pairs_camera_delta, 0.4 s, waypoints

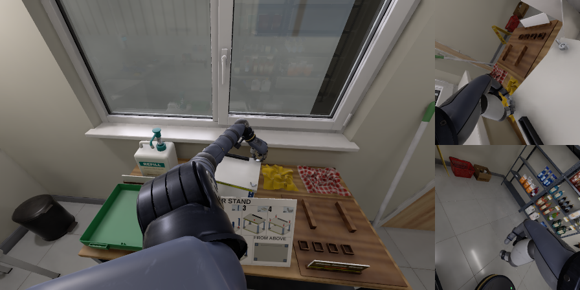R 544 392 292, 0 78 62, 43 56 -71, 7, tips 15 31 125, 16 62 125, 6 44 75, -9 41 66, -21 39 59. L 219 76 882, 9 65 75, -89 -28 36, 6, tips 15 -32 125, 15 -62 126, 6 -44 74, -10 -40 66, -21 -39 59. Base. Head 72 39. Camera 829, 0 -78 -63

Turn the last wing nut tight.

R: position x=+0 y=+0 z=+0 grip=+1 thumb thumb_x=+0 thumb_y=+0 thumb_z=+0 index index_x=+0 index_y=+0 index_z=+0 middle middle_x=+0 middle_y=+0 middle_z=+0 ring ring_x=+0 ring_y=+0 ring_z=-1 little little_x=+0 little_y=+0 little_z=+0 | L: position x=+2 y=-2 z=-1 rotation rx=-1.1 ry=-14.7 rz=-11.4 grip=-2 thumb thumb_x=-2 thumb_y=-1 thumb_z=-1 index index_x=+0 index_y=-1 index_z=+0 middle middle_x=+0 middle_y=+0 middle_z=+0 ring ring_x=+0 ring_y=+0 ring_z=+0 little little_x=+0 little_y=+0 little_z=-1 | base forward=+0 left=+0 turn_left=+0.0 | head pan=-0.1 tilt=+0.0
